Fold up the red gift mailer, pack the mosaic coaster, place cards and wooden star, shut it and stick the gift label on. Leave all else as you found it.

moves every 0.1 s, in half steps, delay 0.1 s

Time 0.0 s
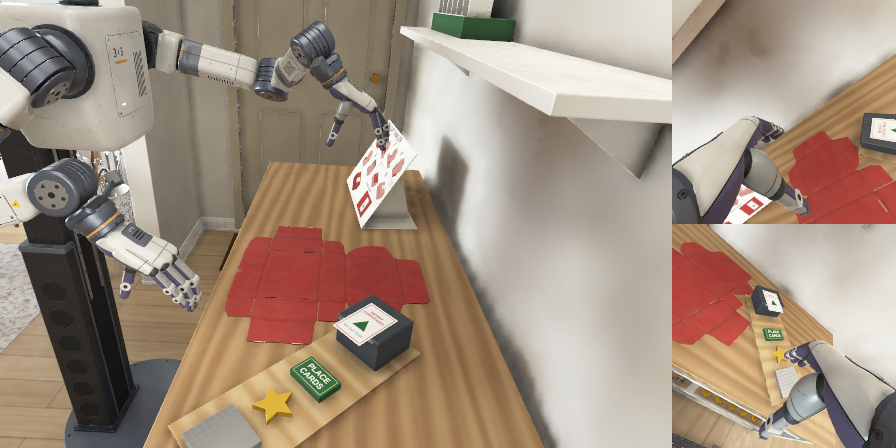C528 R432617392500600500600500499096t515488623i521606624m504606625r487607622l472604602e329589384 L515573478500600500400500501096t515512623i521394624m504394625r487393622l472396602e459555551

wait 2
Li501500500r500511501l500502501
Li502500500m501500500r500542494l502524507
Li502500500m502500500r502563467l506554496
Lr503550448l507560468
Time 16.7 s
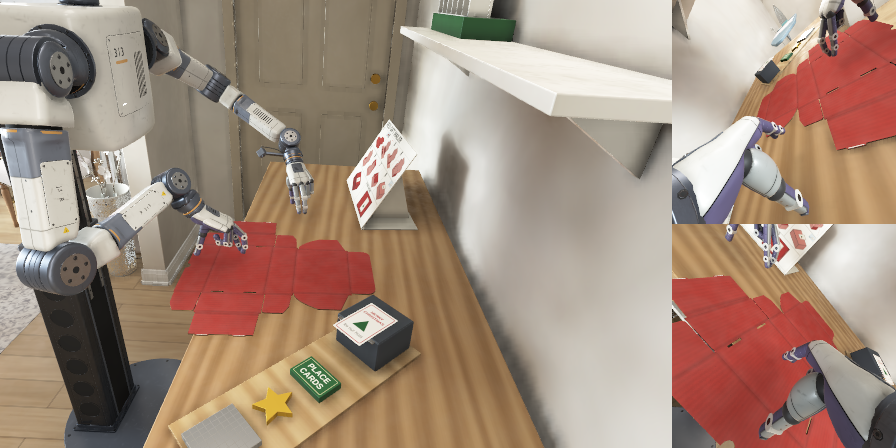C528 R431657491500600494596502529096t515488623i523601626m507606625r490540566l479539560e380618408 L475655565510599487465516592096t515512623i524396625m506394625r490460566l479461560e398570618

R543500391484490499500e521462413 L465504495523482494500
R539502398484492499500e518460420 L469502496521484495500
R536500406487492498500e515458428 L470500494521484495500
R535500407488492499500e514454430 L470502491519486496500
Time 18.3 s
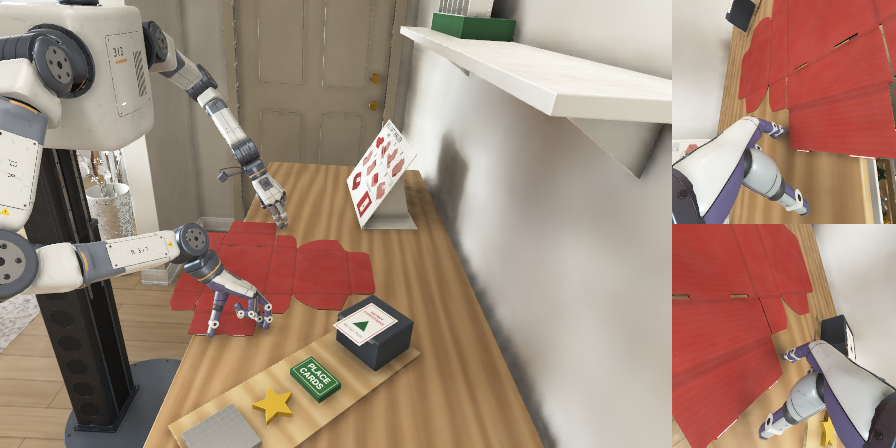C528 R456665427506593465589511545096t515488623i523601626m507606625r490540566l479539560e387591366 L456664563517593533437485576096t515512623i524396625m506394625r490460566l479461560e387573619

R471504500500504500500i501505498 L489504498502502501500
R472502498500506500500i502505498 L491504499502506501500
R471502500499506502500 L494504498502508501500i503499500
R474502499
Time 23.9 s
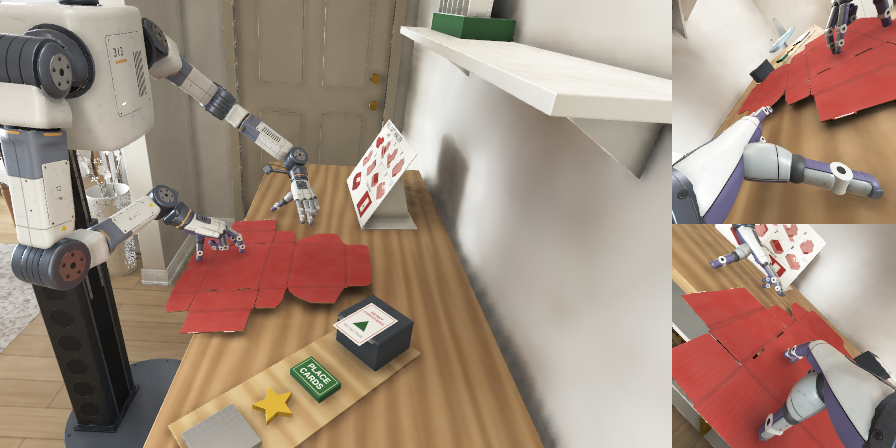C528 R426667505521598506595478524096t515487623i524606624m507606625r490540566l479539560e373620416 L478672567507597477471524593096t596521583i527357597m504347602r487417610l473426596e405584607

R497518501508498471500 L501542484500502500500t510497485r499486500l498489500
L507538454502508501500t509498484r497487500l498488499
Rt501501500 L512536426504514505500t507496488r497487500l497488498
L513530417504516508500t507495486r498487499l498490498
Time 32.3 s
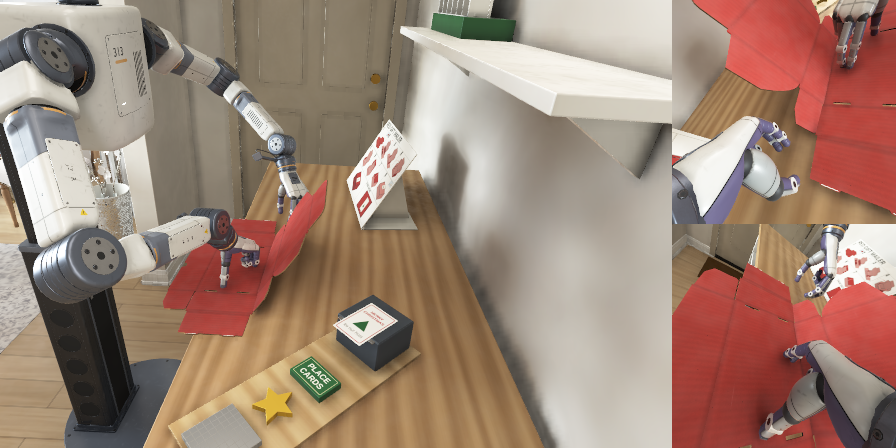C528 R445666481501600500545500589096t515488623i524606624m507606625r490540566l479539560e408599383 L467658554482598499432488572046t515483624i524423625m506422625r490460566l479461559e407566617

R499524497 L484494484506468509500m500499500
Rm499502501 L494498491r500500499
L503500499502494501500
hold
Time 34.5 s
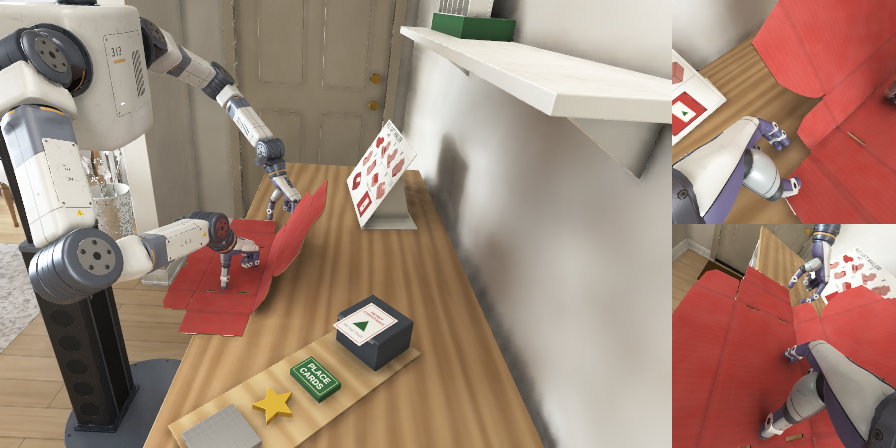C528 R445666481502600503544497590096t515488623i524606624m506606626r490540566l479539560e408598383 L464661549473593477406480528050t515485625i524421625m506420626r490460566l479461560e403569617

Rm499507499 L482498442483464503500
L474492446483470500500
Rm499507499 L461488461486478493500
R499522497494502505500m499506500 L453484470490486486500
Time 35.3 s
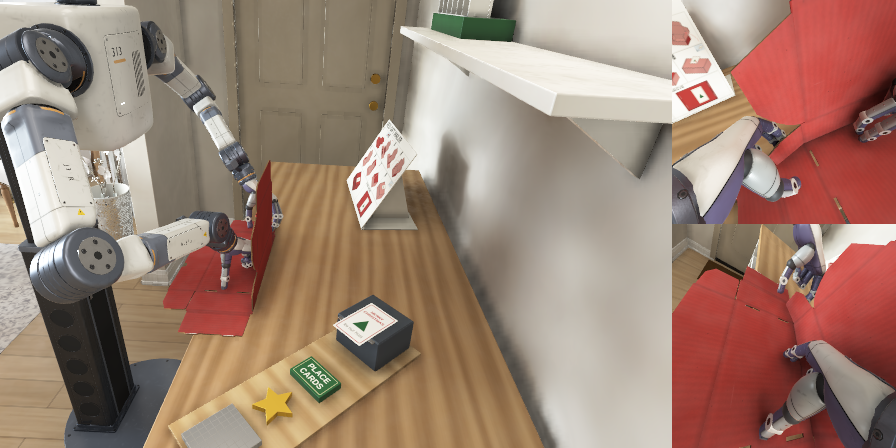C528 R445666481502600502544497590096t515488623i524606624m506608625r490540566l479539560e408598383 L451657531497593464400497501051t515485625i523419626m506420625r490460566l479461560e387580615

Rm499504501 L480502440526498472500
L491506436527498475500i501503500
Rm499504501 L504512435522498481500
L517518436519498486500
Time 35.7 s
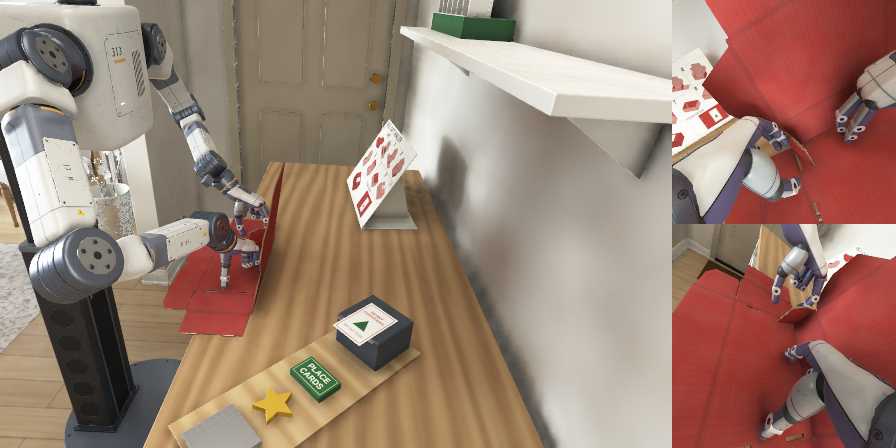C528 R445666481502600502544497590096t515488623i524606624m506608625r490540566l479539560e408598383 L448657521515597481401515500049t515485625i523422626m506421625r490460566l479461560e380594605

Rm499503500 L530526445516500491500i501499500
L535528456513500495500e527544443
L527520475
Rt503501500m499502501 Li500498500
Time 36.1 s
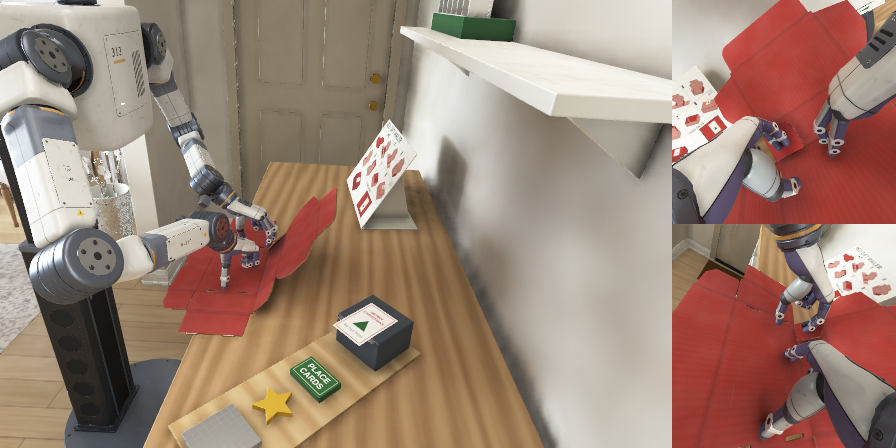C528 R445666481502600502544497590096t515488623i524606624m506608625r490540566l479539560e408599383 L453661511521597491402521501049t515485625i524423625m506421625r490460566l479461560e382605592

hold
L503502502i500497500
Rt502502501m499502501
Rm499501501
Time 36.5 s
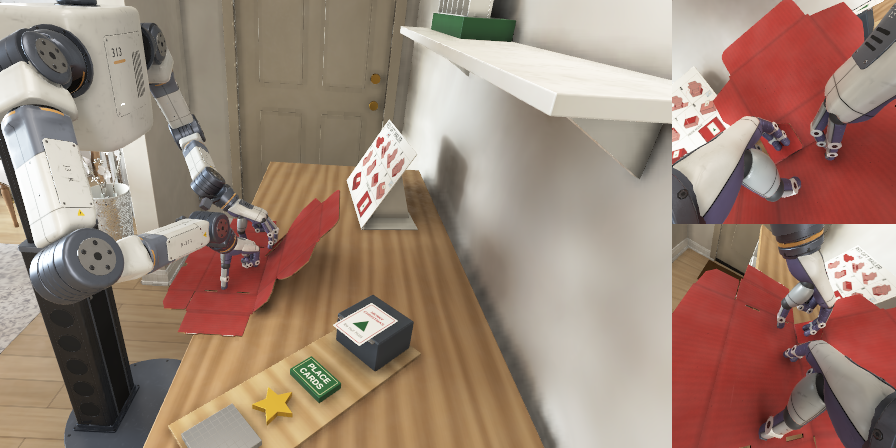C528 R445666481502600502544497590096t515487622i524606624m506608625r490540566l479539560e408599383 L453662511521597491402521501049t515485625i524421625m506421625r490460566l479461560e384606590

hold
L505504503
hold
hold
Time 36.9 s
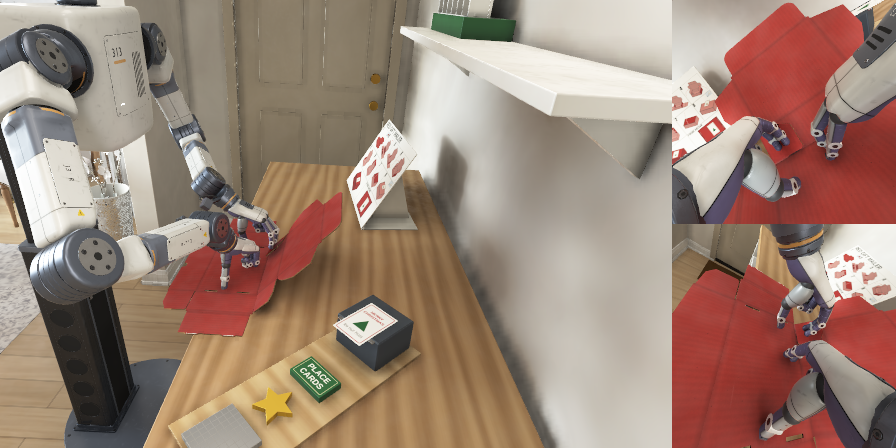C528 R445666481502600502544497590096t515488623i524606624m506608625r490540566l479539560e408599383 L454662511521597491402521501050t515485625i524421625m506421625r490460566l479461560e384606590

Rm500500501
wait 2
L476494500
Rm499500502 L447484503
L422472504
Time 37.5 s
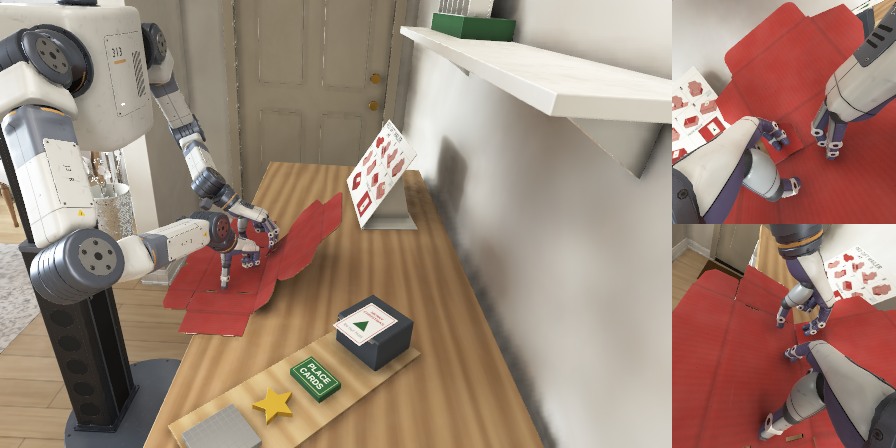C528 R445666481502600502544497590096t515487623i524606624m507607625r490540566l479539560e408599383 L453662511521597491402521501050t515485625i524420625m506421625r490460566l479461560e383606591

R498522496t502503501m499500502 L413466506e452480528
L408470507499508494500i500501500e449472535
L409478508499516487500e449464543
Rm499499501 L418492507499526480500e453460543
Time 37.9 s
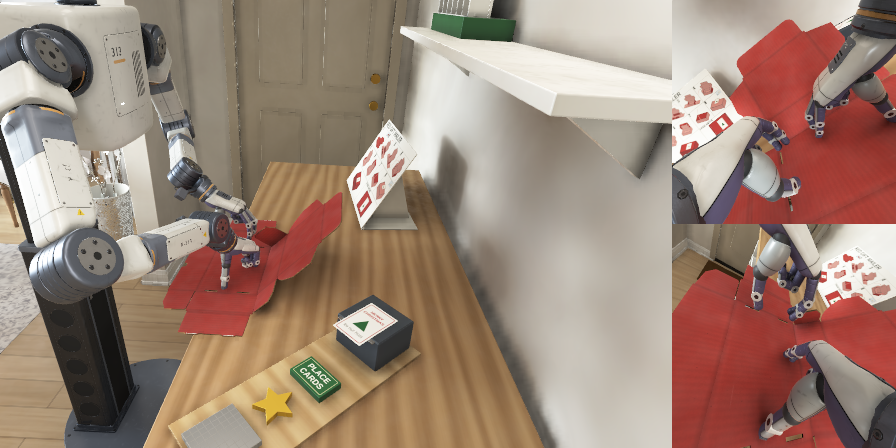C528 R445666481502600503544497590096t515487623i524606624m507607626r490540566l479539560e408599383 L436655512522597491403522503050t515485625i524420625m506421625r490460566l479461560e373602596

L427502503500530476500e464458541
L433510502498534474500
L434512501498534474500
L436514502498534474500
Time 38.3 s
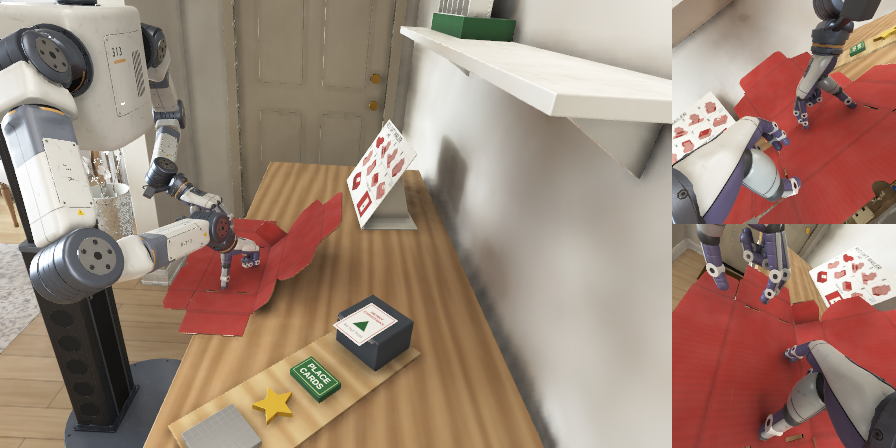C528 R445666481502600503544497590096t515487623i524606624m506607625r490540566l479539560e408599383 L419655513536592484411539523050t515485625i524421625m506421625r490460566l479461560e365593605

Rt502504501m499499501 L438518501498532474500
L446538501495532475500
L459558503491528477500
L482570502491524482500
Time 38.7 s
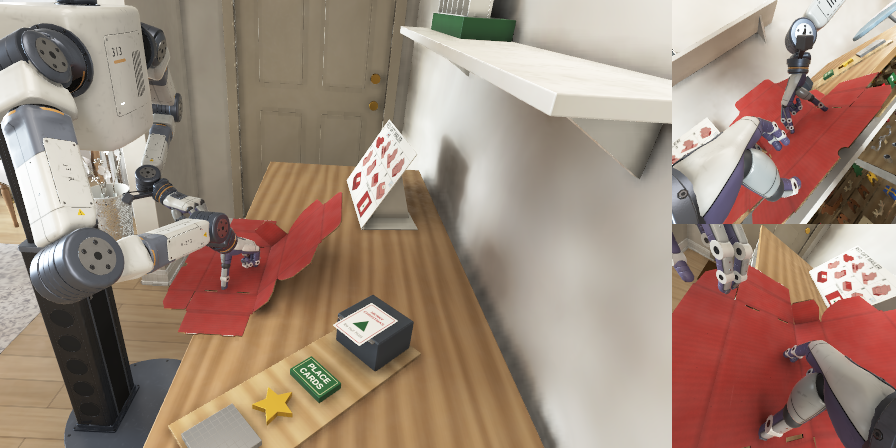C528 R445666481502600502544497590096t515487623i524606624m506607625r490540566l479539560e408599383 L409658512546585476424552538050t515485625i524421625m506421625r490460566l479461560e363590607

L506562502492518487500
Rt502504501m499498501 L533536498
Rm499498502 L546504497502504501500
Rt502505501 L543474498508498510500
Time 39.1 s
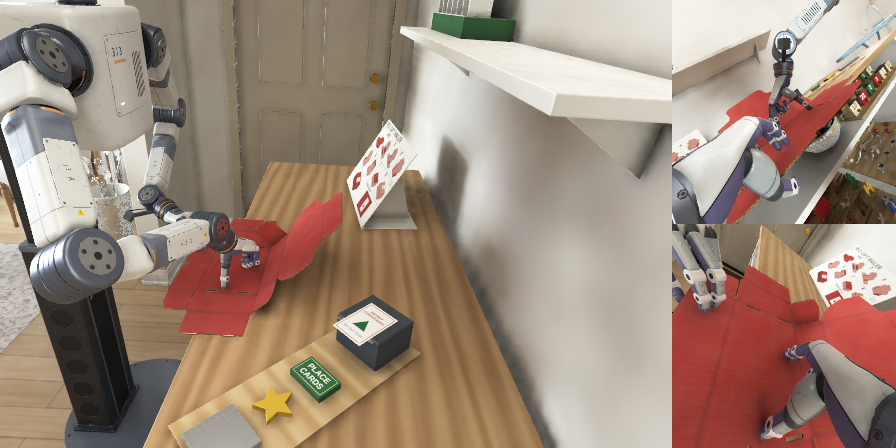C528 R445666481502600502544497590096t515487622i524606624m506607625r490540566l479539560e408599383 L408669512550579465435561545050t515485625i524421625m506421625r490460566l479461560e366594604

Rm499497502 L528454498512494518500e503476524
L526446498514490522500t499498500
L531444494516490526500t499496500
L539448496516490526500t499494499
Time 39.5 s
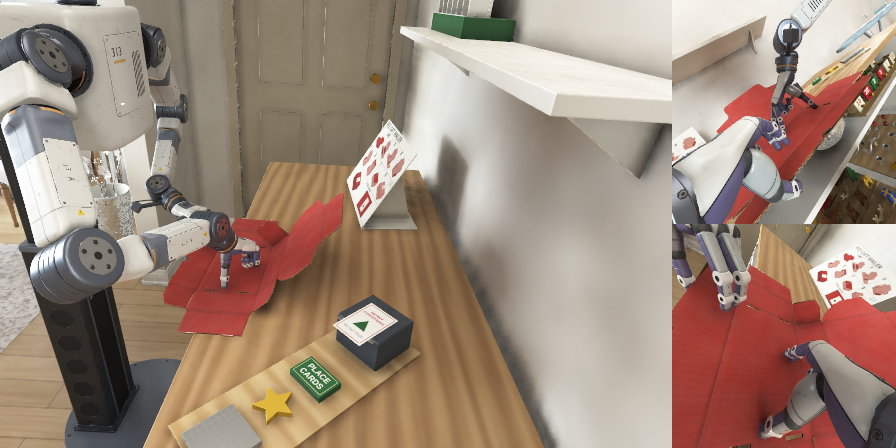C528 R445666481502600502544497590096t516489623i524606624m505608625r490540566l479539560e408599383 L414663512543586472428552546054t516490625i524421625m506421625r490460566l479461560e367591607

Rm501495502 L545454495516490526500t499492499
Rt500503500 L554464496515490525500
Rm501494502 L559474495514490526500t499492500
Rt500503500 L561484496514490526500t499492500
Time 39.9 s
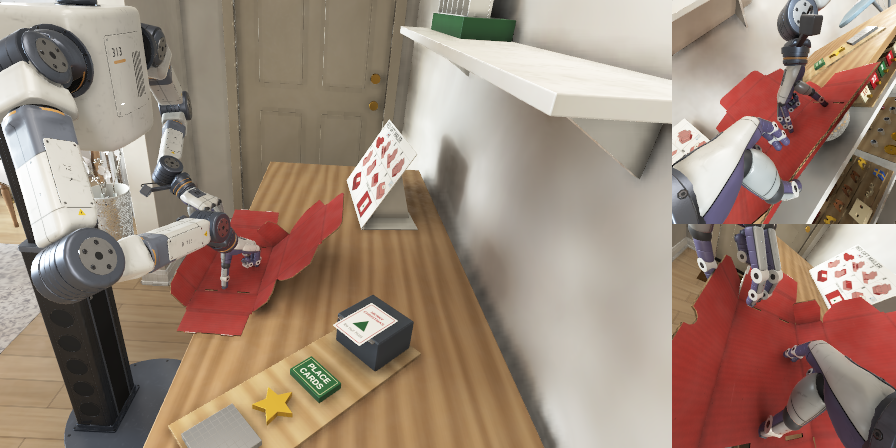C528 R445666481502600502545497589096t516489623i524606624m505609625r490540566l479539560e408599383 L421655512530594484417534545053t515489624i524421625m506421625r490460566l479461560e371590608

Rt501503500m502493502 L564492495514492526500t499491500
Rt500504501 L563504497513492523500t500489500
Rm503492502 L563512497511492522500
L557520498511492522500t500489499e557518474
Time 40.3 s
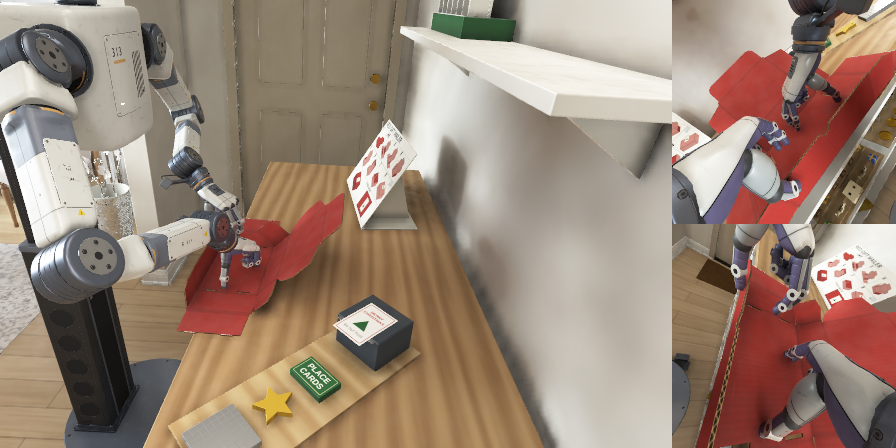C528 R445666481502600502545497589096t516488622i524606624m505609625r490540566l479539560e408599383 L431653512514599493410516542053t515489625i524421625m506421625r490460566l479461560e381594605

Rt499505501m503492502 L549522500509492518500e551514475
Rm503491502 L533516498506496512500
Rt498505501 L516508499t499491499
hold
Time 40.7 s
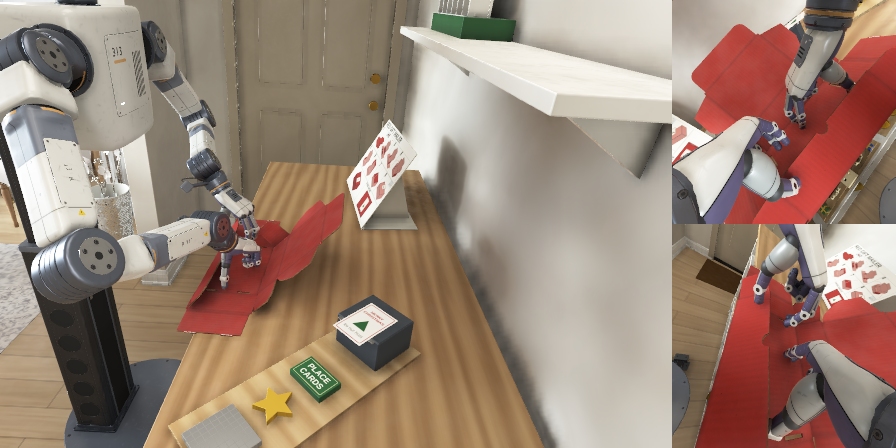C528 R446666481502600502545497589096t517488622i524606624m506608625r490540566l479539560e408599383 L439657512502600499407502538049t515485624i524421625m506421625r490460566l479461560e390597601

Rm503490502 L499500502499500497500
L476488503495504487500
Rt497505501m503489502 L447476503488510475500t499494499
L426478502485512468500
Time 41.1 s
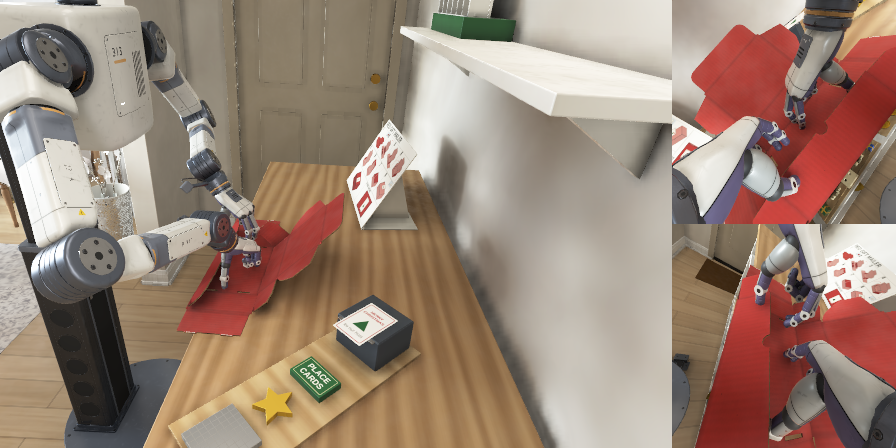C528 R446666481502600502545497589096t517488622i524606624m506608625r490540566l479539560e408599383 L438656512505600498408505538047t515482624i524421625m506421625r490460566l479461560e389596601

Rm502489503 L421490506484512467500t500498500
L430508517482510466500t500500501
Rm503488503 L447522531482508466500t500502501e434462530
Rt497505501 L469530552484504470500t500504500
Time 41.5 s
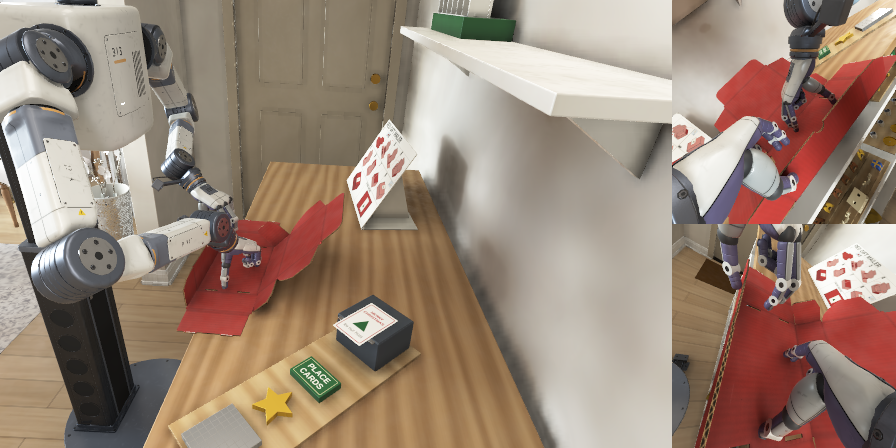C528 R446666481502600502546497589096t516488622i524606624m506608625r490540566l479539560e408599383 L425653512526596487415529543044t514480624i524421625m506421625r490460566l479461560e373591608

L492532568485498475500t501505500
Rt496505501 L506532577489496478500
Rm502488502 L511528573488496479500
L526512550494506488500
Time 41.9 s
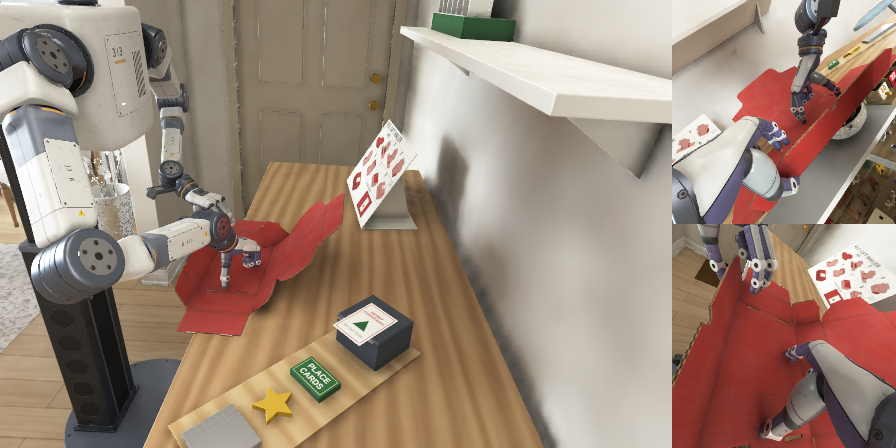C528 R446666481502600502546497589096t516488622i524606624m506607625r490540566l479539560e408599383 L422659524543588479422548540048t515484624i524421625m506421625r490460566l479461560e366584612

Rm503487502 L543496522500516500500t500501500
L555484494506522512500
L552480477512520518500
L548480462512516521500
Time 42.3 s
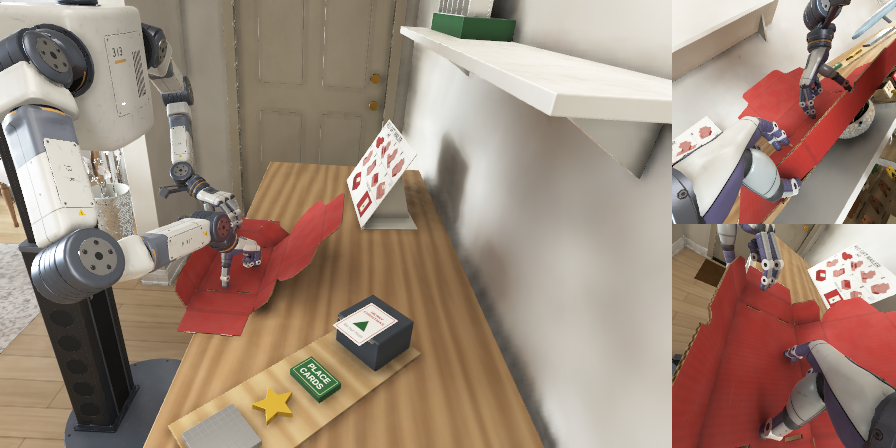C528 R446666482502600502546497589096t515488622i524606624m506607625r490540566l478539560e408599383 L428659530543587474426550545051t515486624i524421625m506421625r490460566l479461560e371579616

L541484451514510522500
L534490443514500522500t500497500
L522496443514490522500t500496500
L510502446514480522500e547552460
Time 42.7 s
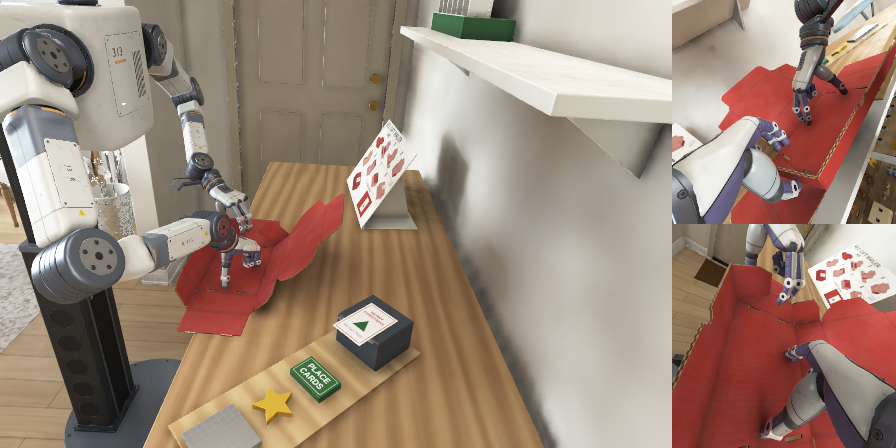C528 R446666482502600502546497589096t515488622i524606624m506607625r490540566l478539560e408599383 L436656522529594480424535554053t515488624i524421625m506421625r490460566l479461560e379582614

L501508450512472521500t501496500e532560449
L492514458511466520500
L486516464509464518500t502497500
Rm502487502 L478522473508462517500
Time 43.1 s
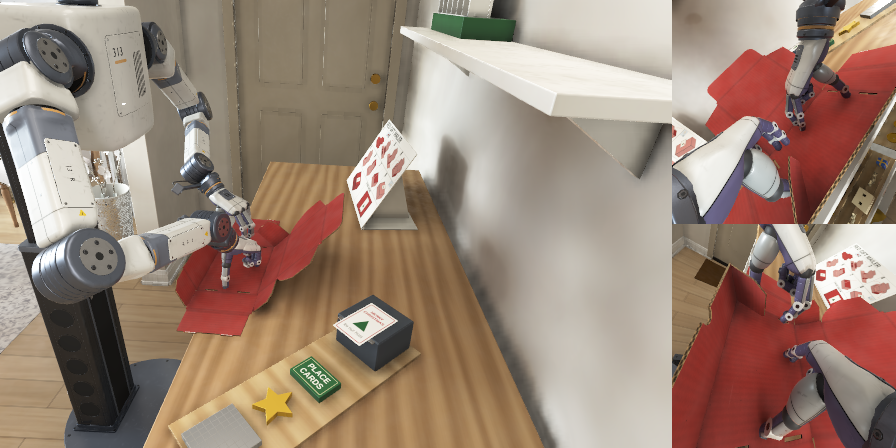C528 R446666482502600502546497589096t515488622i524606624m507607625r490540566l479539560e408599383 L437658513518598491412520543049t514485624i524421625m506421625r490460566l479461560e386593605

L473524479506464516500
L477518487504476512500t502501500
hold
Lt502503500
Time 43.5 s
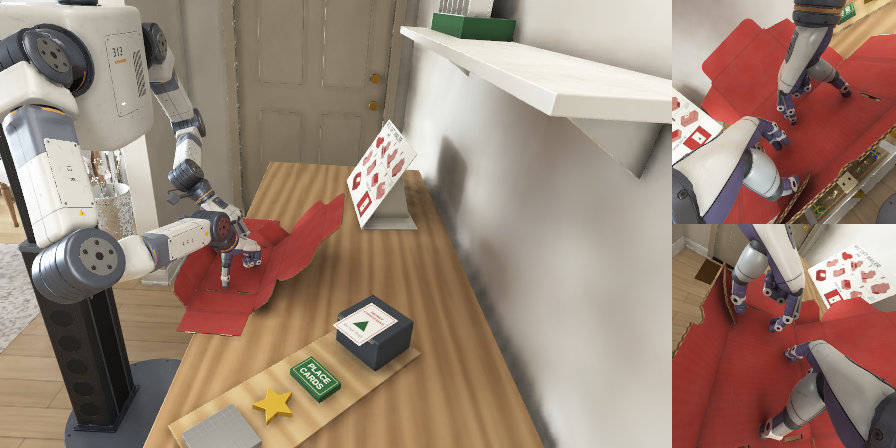C528 R446666482502600502546497589096t515488622i524606624m506607625r490540566l479539560e408599383 L432661508509600498403509523047t515483624i524421625m506421625r490460566l479461560e383603595

hold
Lt501503500
Lt501503500
Lt501504500
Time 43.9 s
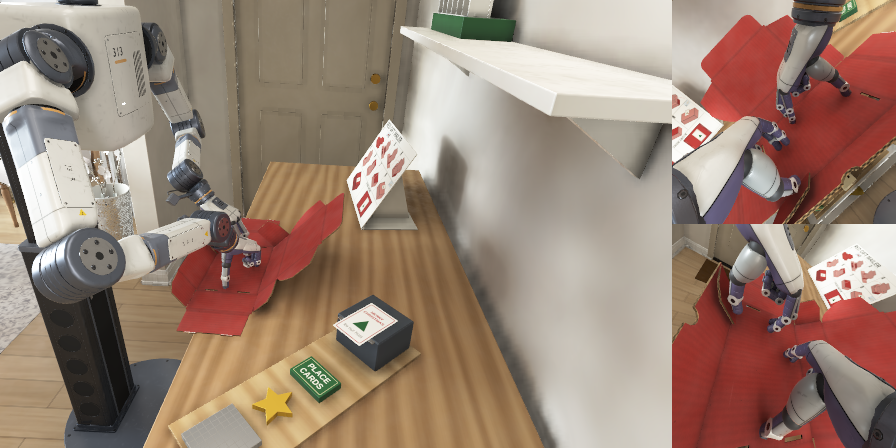C528 R446666482502600502545497589096t515488622i524606624m506606625r490540566l479539560e408599383 L432661508508600498403508522048t516484624i524421625m506421625r490460566l479461560e382603595

L498500499
Lt500504500
hold
hold
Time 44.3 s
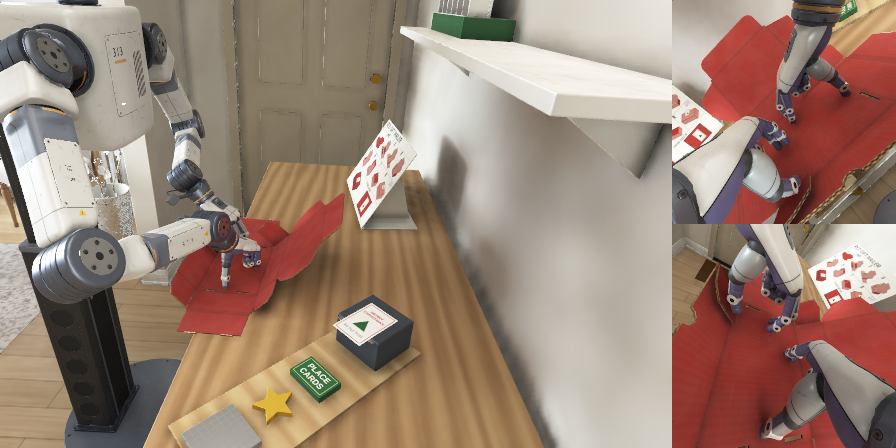C528 R446666482502600502545497589096t515488622i524606624m507606625r490540566l479539560e408599383 L431661508508600498403508522048t516484624i524421625m506421625r490460566l479461560e382603595

Lt500505501
hold
hold
L518478498t500509500i500497500m500496500
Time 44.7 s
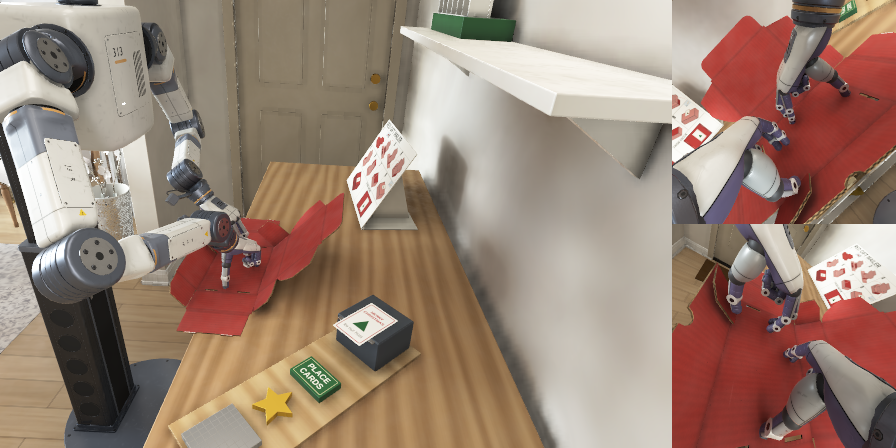C528 R446666482502600502545497589096t515488622i524606624m506606625r490540566l479539560e408599383 L431661508508600498403508522049t515485624i524421625m506421625r490460566l479461560e382603595

L532450500t500523499i500485500m500485500e527496504
L527418506499498497500t501531496i500477500m500474500e527488514
L505410521499496494500t501531492i499481499m500478500e509478526
L477430552499492484500t501514496e468458551
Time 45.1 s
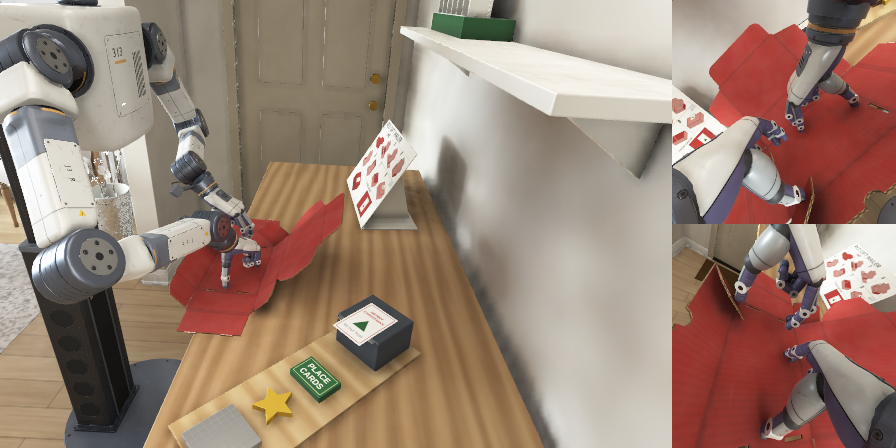C528 R446666482502600502545497589096t515488622i524606624m506606625r490540566l479539560e408599383 L435653508509600498403509522085t515506624i524405626m506406626r490460566l479461560e386602596

Rm501488502 L455466583496486473500t500498501i500496499e434436571
L441494603497484466500t499492503e418418580
L438506608496482463500t499493503e427412571
L438512608497482462500e442416557
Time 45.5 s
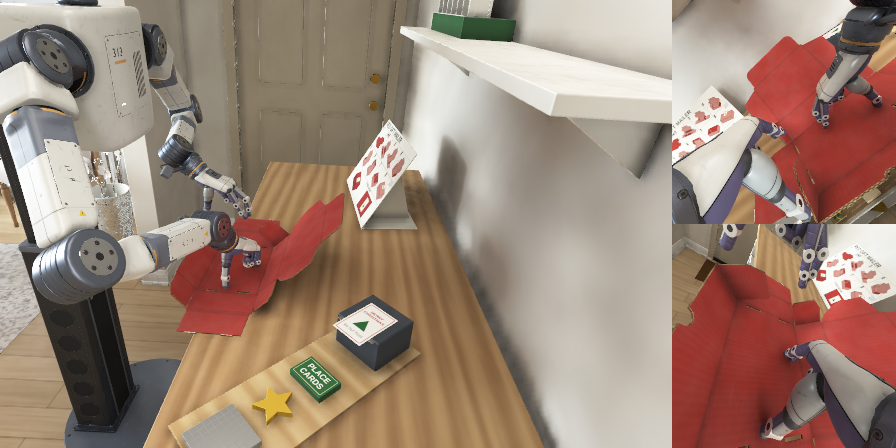C528 R446666482502600502545497589096t514489622i524606624m506606625r490540566l479539560e408599383 L429643522524597498404524514096t515516622i524397625m506394625r490460566l479461560e376591608

Rt499504501 L439520603496484461500
L441544586496486461500
L442570570497486462500
L446596548499488463500
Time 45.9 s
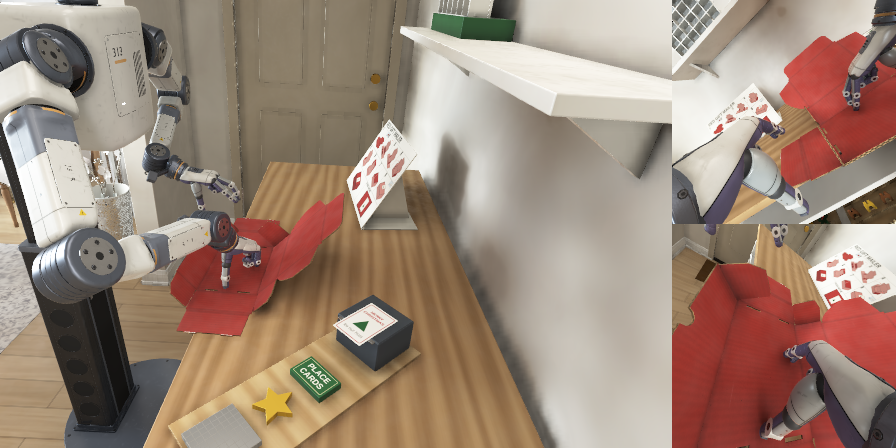C528 R446666482502600502545497589096t515488622i524606624m506606625r490540566l479539560e408599383 L418647542548588499412548503096t515512623i524396625m506393625r490460566l479461560e366578616

L451608532500490464500
L456614521501490467500
Rm502489502 L463612518500492471500
L478604511502494482500
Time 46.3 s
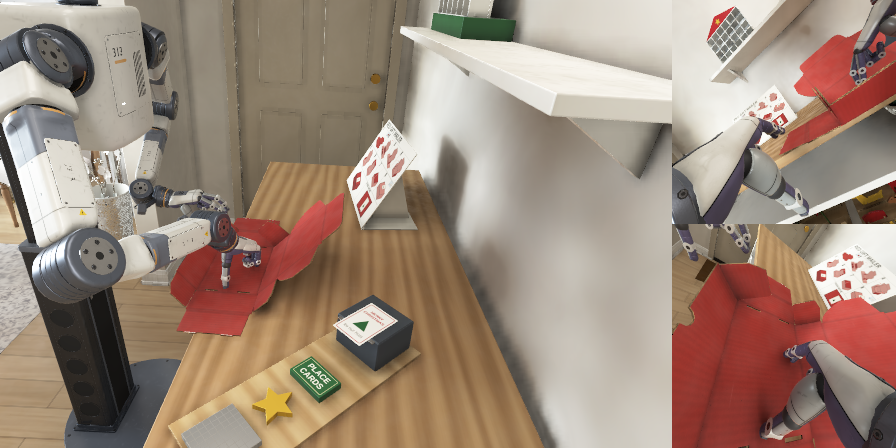C528 R446666482502600502545497589096t515488622i524606624m506606625r490540566l479539560e408599383 L408666549568573503427568496096t515512623i524396625m506393625r490460566l479461560e358590606

Rt499504500 L495594507
L523570501503498499500
L540544501e524526475
Rt500503501m502488503 L549514500
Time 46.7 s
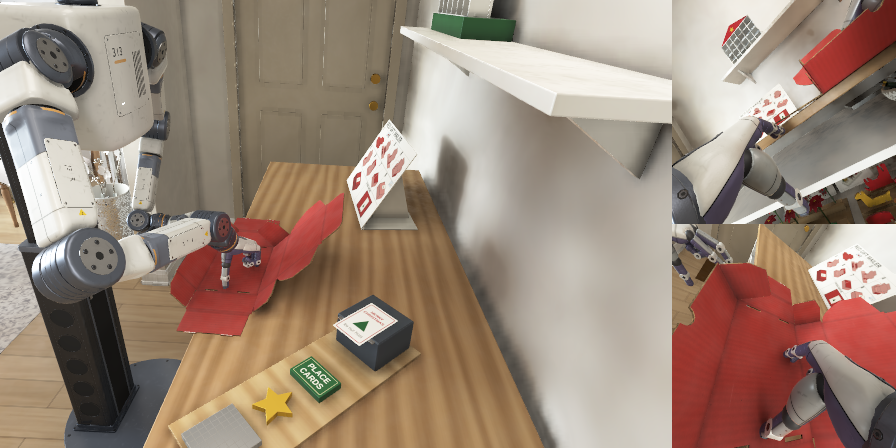C528 R446666482502600502545497589096t515489622i524606624m506607625r490540566l479539560e408599383 L407684551575566505434575495096t515512623i524396625m506393625r490460566l479461560e356602592

L542490499
L526466501
L513450499
Rm502489502 L506438499500502500500
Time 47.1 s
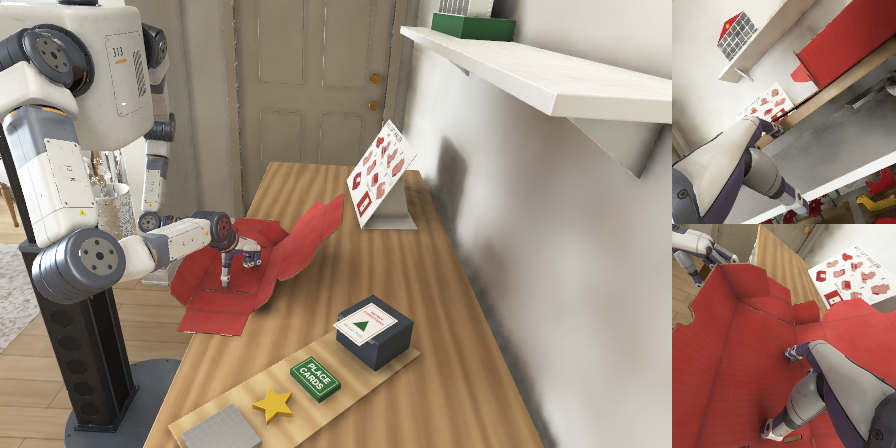C528 R446666482502600503545497589096t515488622i524606624m506606626r490540566l479539560e408599383 L414683551574567506433574495096t515512623i524396625m506393625r490460566l479461560e360602593

L508434496500504500500
L513430487499506502500
Rt499504501 L516426477498506503500
L519428462499506504500i500496499
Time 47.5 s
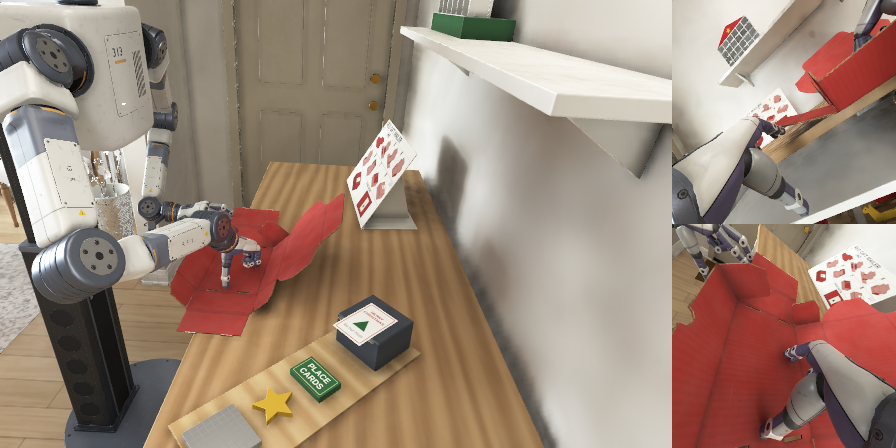C528 R446666482502600502545497589096t515488622i524606624m506606626r490540566l479539560e408599383 L416671550574568504432574497096t515512623i524397625m506394625r490460566l479461560e360595602

Rt499504501 L523432453499506504500i501494498
L524440441499508504500i501495498
L523448435499508504500i501495498
L518460432e507518486
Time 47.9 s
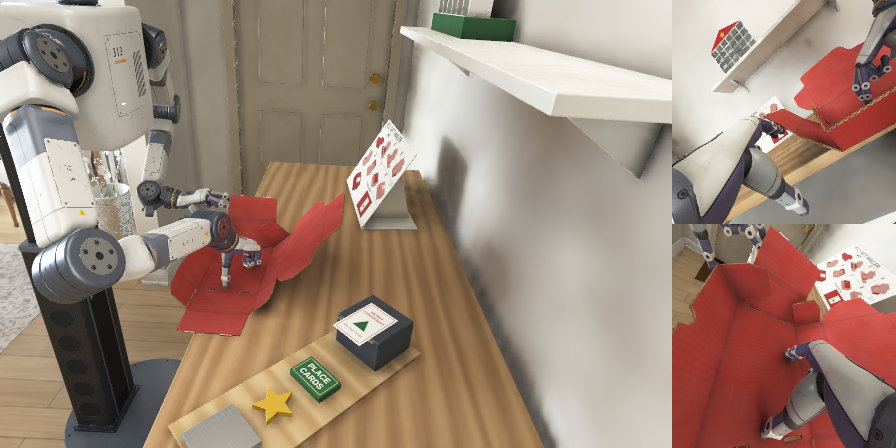C528 R446666482502600502545497589096t515489623i524606624m506606626r490540566l479539560e408599383 L419657541571570501430571499096t515512623i523394624m506394625r490460566l479461560e361591606

Rm503490501 L513468431499500502500
L507480447501484503500
L503490461498470506500
L500498471499462509500
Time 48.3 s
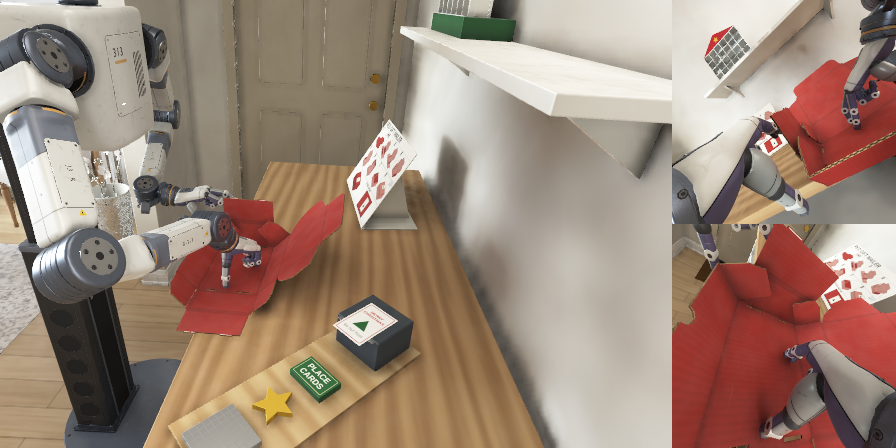C528 R446666482502600502545497589096t516489623i524606624m506606625r490540566l478539560e408599383 L422651529570571502429570498096t515512623i523394624m506394625r490460566l479461560e361596601

L503500475499460509500i501497499
Rm502489502 L506498477499462512500
L514496480497468515500
L528492488495482521500
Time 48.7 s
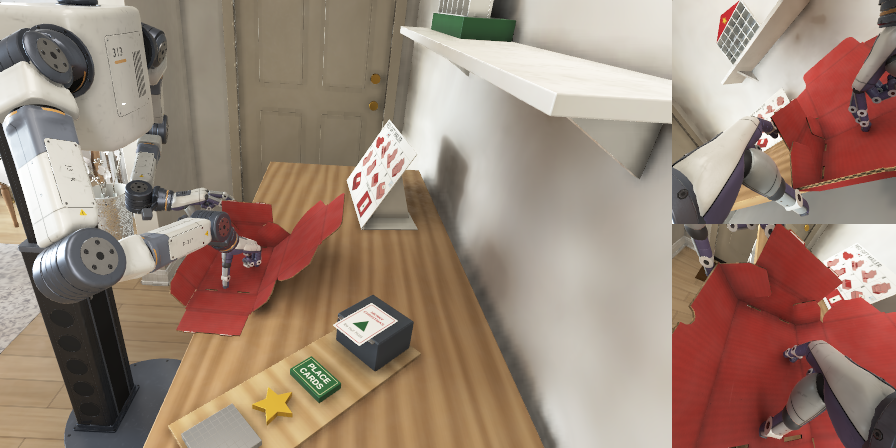C528 R446666482502600502545498589096t515489623i524606624m507606625r490540566l479539560e408599383 L422650525563575518428566478096t515512623i524393624m506394625r490460566l479461560e355605588

L539490496493498524500i501500500
Rm502489503 L546488500492506522500e530498516
L546488500493508517500i501501500
Rt498503500 L535492495497514512500
